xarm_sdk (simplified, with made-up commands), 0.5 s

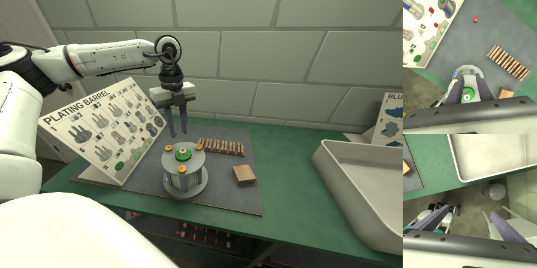R 383 -348 290, 0 0 -100, 0 -100 0, 128. L 432 328 192, -1 -1 -100, 90 -43 0, 35. Head 32 38. Camera 143 46 490, 67 42 -62, 53 -85 0
right.set_servo_cartesian([383.5, -348.0, 289.8, -180.0, 0.0, 0.0])
right.set_gripper_position(850)
left.set_servo_cartesian([432.0, 328.0, 192.1, -179.8, 0.6, 64.8])
left.set_gripper_position(234)
head.move(32.2, 38.0)

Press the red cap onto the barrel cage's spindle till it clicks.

right.set_servo_cartesian([383.5, -348.2, 289.2, -180.0, 0.0, -0.1])
left.set_servo_cartesian([502.0, 410.3, 140.5, -180.1, 0.1, 64.8])
